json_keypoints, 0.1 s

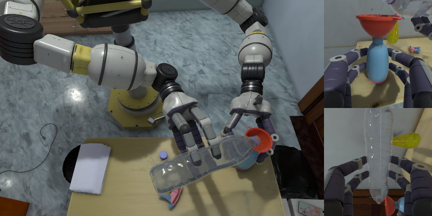R 887 287 244, 97 24 0, 0 0 -100, 69, tips 29 -45 234, 29 50 234, -29 48 234, -29 -44 233. L 835 477 80, 92 -30 -26, -31 -95 0, 54, tips 30 38 235, 29 -41 235, -29 -53 234, -29 50 234. Camera 1065 184 843, -53 0 -85, 10 99 -7
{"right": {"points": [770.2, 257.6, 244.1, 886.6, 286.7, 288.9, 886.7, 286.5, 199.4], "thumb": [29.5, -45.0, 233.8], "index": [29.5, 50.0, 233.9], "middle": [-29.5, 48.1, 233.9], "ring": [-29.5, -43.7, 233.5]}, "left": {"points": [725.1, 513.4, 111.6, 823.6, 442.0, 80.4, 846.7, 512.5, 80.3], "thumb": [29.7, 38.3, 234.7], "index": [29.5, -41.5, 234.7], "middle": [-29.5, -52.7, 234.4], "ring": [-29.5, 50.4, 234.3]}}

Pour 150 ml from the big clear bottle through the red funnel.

{"right": {"points": [770.0, 257.6, 245.4, 886.4, 286.6, 282.9, 886.5, 286.4, 208.1], "thumb": [29.3, -31.9, 230.8], "index": [29.5, 25.8, 228.8], "middle": [-29.5, 24.8, 228.7], "ring": [-29.5, -23.6, 228.5]}, "left": {"points": [724.9, 513.2, 112.0, 825.8, 448.8, 80.8, 844.3, 505.3, 80.7], "thumb": [29.5, 33.0, 233.5], "index": [29.5, -36.0, 233.7], "middle": [-29.5, -47.0, 233.8], "ring": [-29.5, 46.5, 233.8]}}
